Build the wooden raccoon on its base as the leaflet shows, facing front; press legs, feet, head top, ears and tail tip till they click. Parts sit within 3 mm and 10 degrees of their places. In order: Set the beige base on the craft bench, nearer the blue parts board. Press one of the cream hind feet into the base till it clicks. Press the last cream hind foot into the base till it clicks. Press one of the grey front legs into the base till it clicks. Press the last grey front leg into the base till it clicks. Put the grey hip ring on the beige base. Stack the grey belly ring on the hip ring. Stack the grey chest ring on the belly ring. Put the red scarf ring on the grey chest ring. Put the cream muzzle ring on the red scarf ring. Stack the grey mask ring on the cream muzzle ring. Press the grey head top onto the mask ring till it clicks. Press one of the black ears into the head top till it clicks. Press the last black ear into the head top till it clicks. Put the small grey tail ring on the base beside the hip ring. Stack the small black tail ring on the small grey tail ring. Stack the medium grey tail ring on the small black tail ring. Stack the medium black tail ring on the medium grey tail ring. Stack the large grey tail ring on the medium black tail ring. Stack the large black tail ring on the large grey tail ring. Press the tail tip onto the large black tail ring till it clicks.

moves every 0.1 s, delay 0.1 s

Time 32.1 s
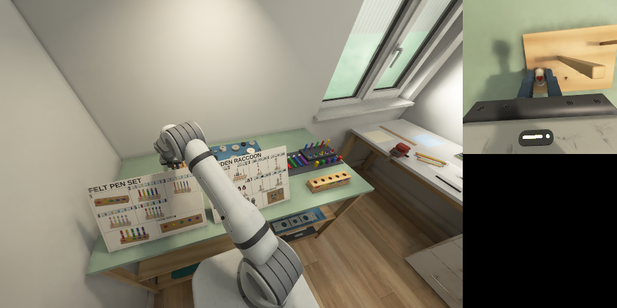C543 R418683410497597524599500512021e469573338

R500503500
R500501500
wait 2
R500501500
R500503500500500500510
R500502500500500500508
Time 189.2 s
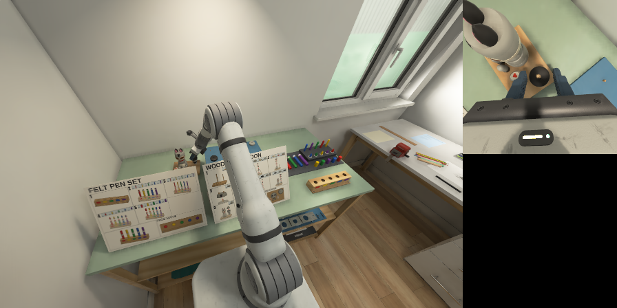C543 R445669425455587520540499592047e498558345

R532467518500510500500
R543483524500513500503
R553500529499515500500
R557508531500517500504
R559512532500518500500
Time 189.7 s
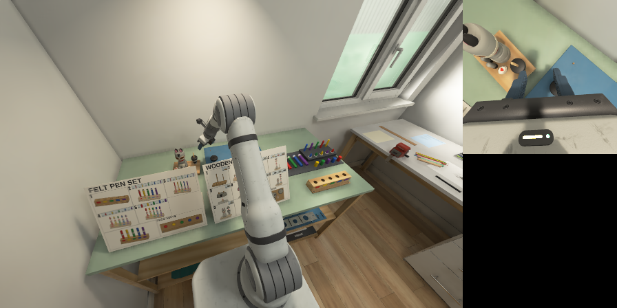C543 R464659435460587528557500582051e508555345

R560513533500519500500
R561513534500519500500
R561514533500519499500
R561513533501518499503
R561513533501518500504
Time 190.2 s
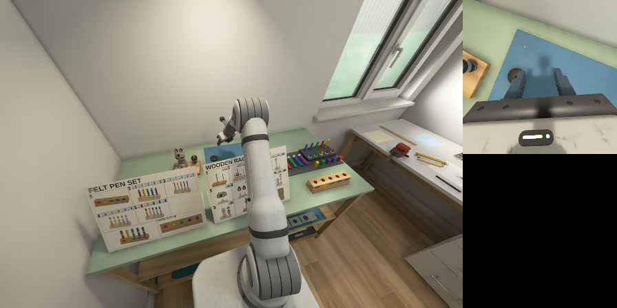C543 R491665450470587539579500562051e517560351

R561513533500519500500
R561513532500519500500
R560513532500519499500
R560513532501519499500
R557515531501518499500
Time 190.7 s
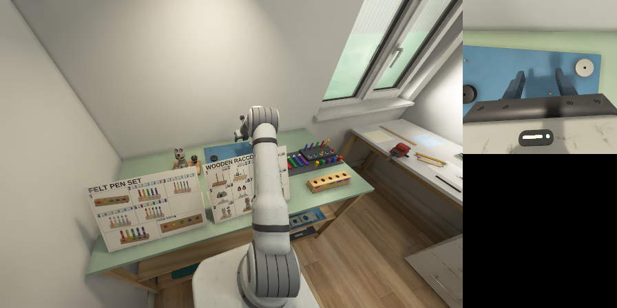C543 R525672468485587547595500531055e531575361

R551517528500516500503
R535521519500511500500
R518522510
R505515503
hold
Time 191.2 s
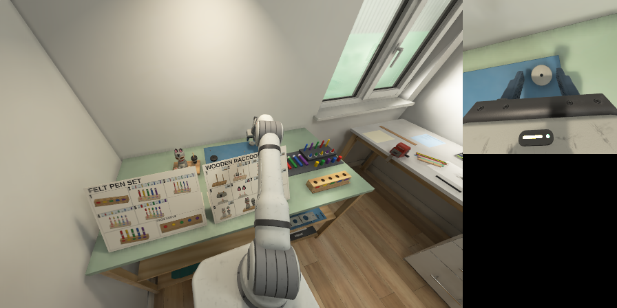C543 R543681477494587549599500512058e537588366

hold
hold
hold
R500500500500501500500
hold
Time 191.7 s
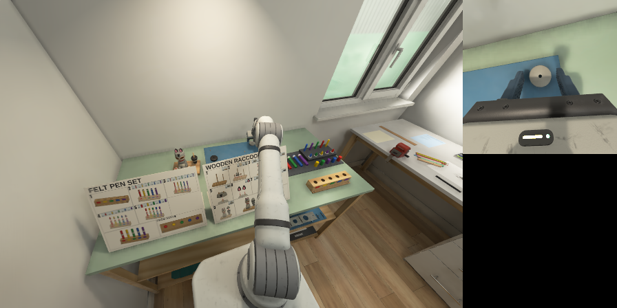C543 R543682478495587549599499512058e537589366

hold
hold
R500506499
R500512499
R500516499
R500514500
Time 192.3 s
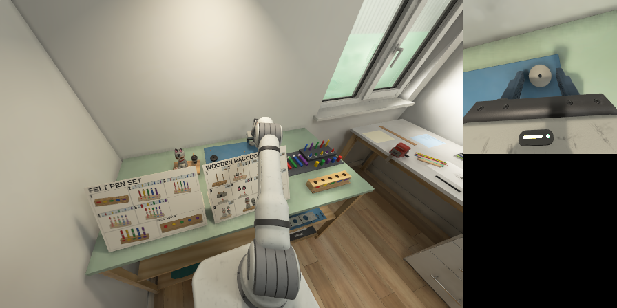C543 R543684478495587549599499512058e537591367

R500508500
R500503500
hold
R500500499500499500478
R500500500
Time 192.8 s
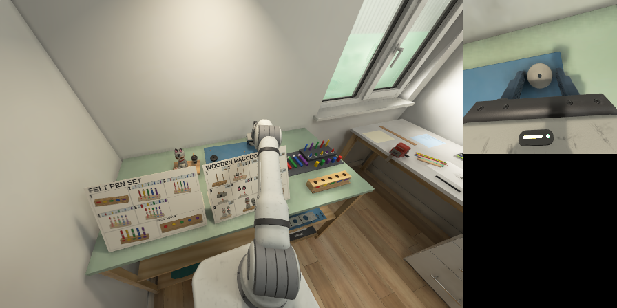C543 R543688477495587549599499512058e537593367

hold
hold
hold
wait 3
R499488499
R496477497500499500500
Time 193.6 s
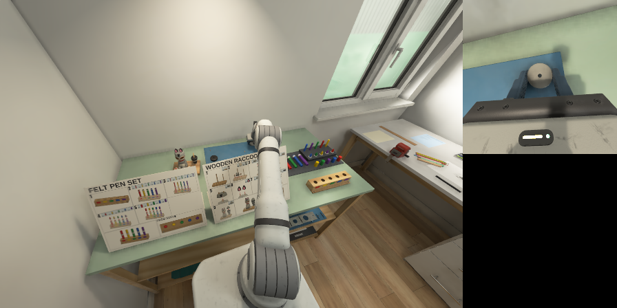C543 R543688478495587549599499512044e537593367

R480469490500494500500
R462472479500489500500
R447475472500484500500
R441479467500482500500
R438482466499481500500
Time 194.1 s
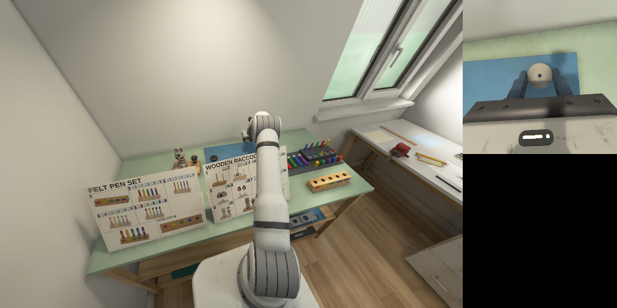C543 R530676471488587549597499525044e532578362

R436483465499480500500
R436482465499480501500
R437482465500480501500
R437482466500481501500
R436483466500481500500
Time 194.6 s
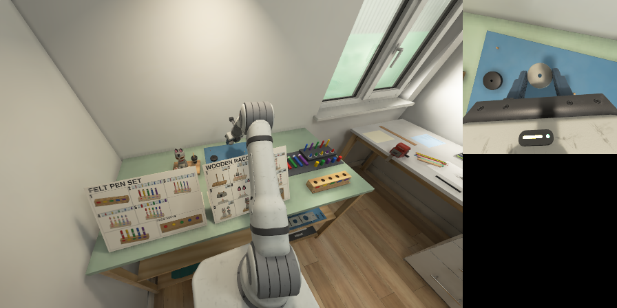C543 R496667452472587541581499558044e518561352

R437483466499481500500
R437483465499480500500
R437482465499480501500
R437482466500481501500
R439484467500481500500
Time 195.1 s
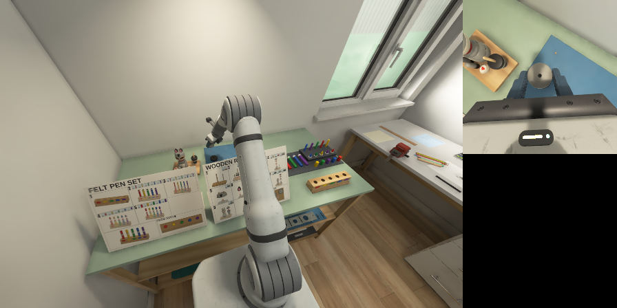C543 R467659437461587530561499580044e508555345

R444488469500483500500
R461501478500488500500
R479514488499493501500
R493515496
R498507500
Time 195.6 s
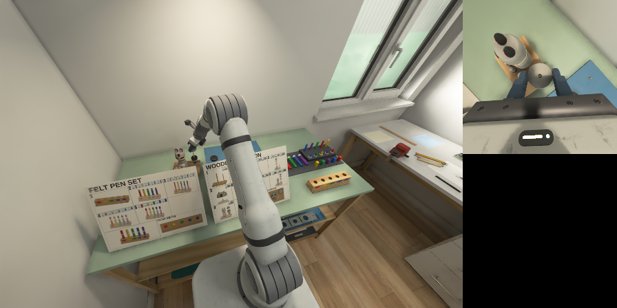C543 R445657425455587520540500592044e499554341

hold
hold
hold
hold
hold
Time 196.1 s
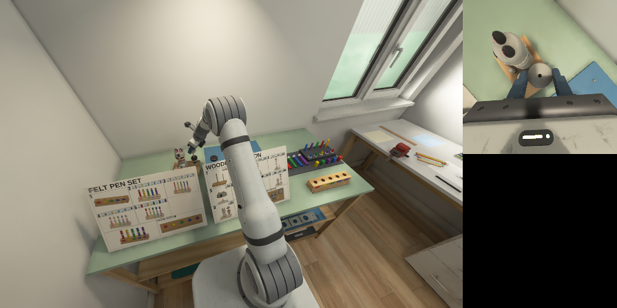C543 R444659424455587519539500592044e499555342

R501502500501500500500
R501504500
R501506500
R501506500
R501506500
R500505499
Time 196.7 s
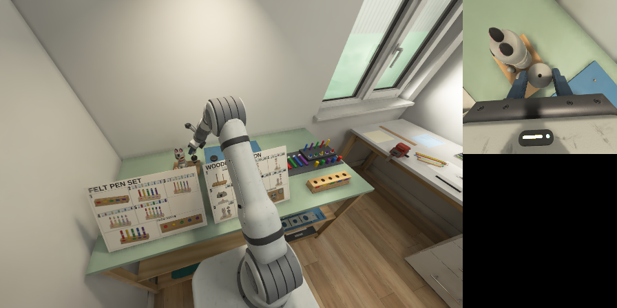C543 R444661424455587520539500592044e498556343

R500504499
hold
hold
R500499500
hold
R500502500
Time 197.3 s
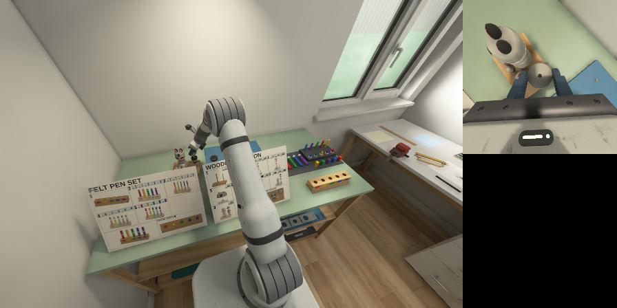C543 R444663424455587520539500592044e498556343

R500508500
R500514500
R500518500
R500518500
R500514500
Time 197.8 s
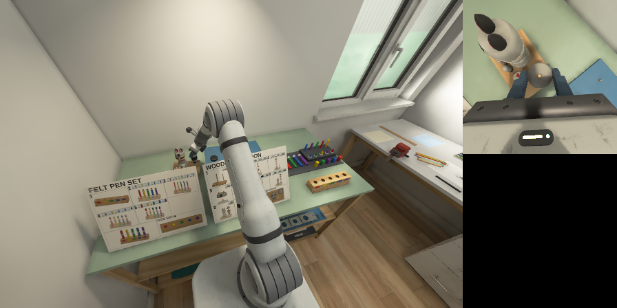C543 R444668424454587519539500592044e498559345

R500508500500500500510
R500503500500500500509
hold
hold
R500500500
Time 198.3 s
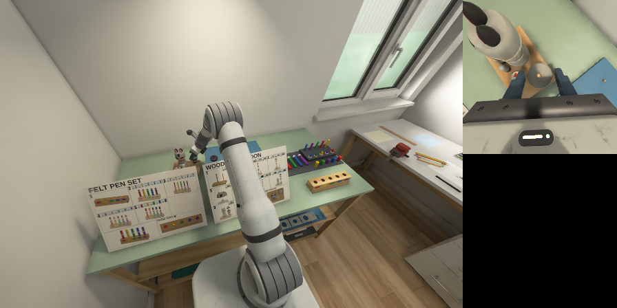C543 R444671424455587519539500592053e497561346

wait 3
R501491500
R502482501500500499500
R511473504498500495500
R521474508496500490505
R535490515493500484500
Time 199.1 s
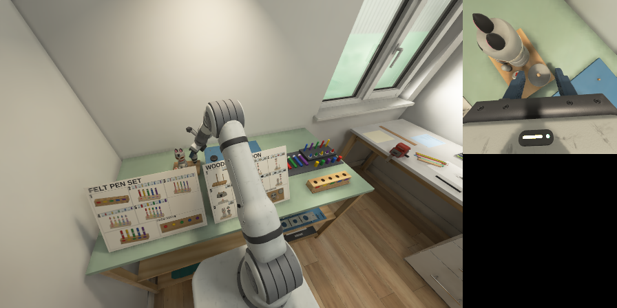C543 R447664425458589518539500592053e499557344

R543511518491500479505
R547527520490501477500
R546531519491501478500
R539536515493500481500
R528539511494500486500
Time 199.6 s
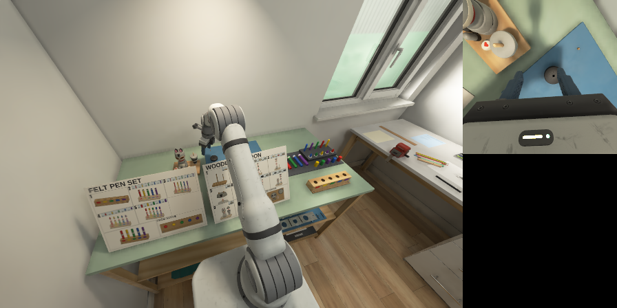C543 R468671434491599504540500592061e499572354

R516536506496500492500
R507526502499500496503
R502513500
hold
hold
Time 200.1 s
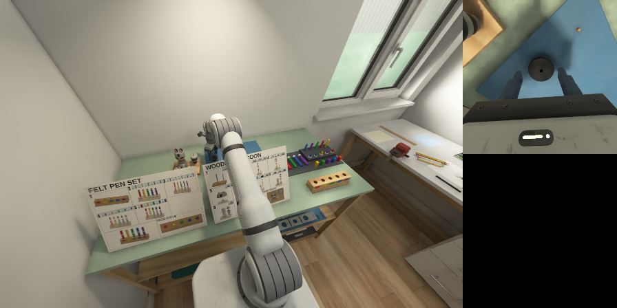C543 R474684436501600500539499592064e498581359

hold
hold
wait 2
R501505501
R501510502
R501514502499500500500
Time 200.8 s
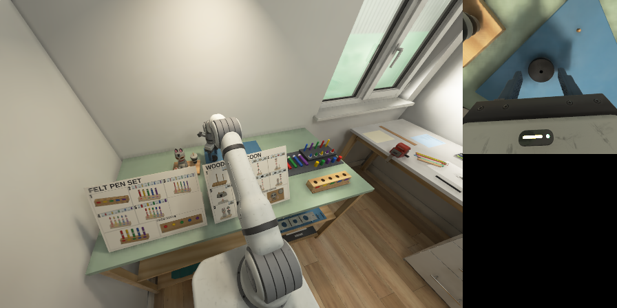C543 R474685437501600500539499592064e498582359

R501513501
R501508500
hold
hold
R500500500500500500478
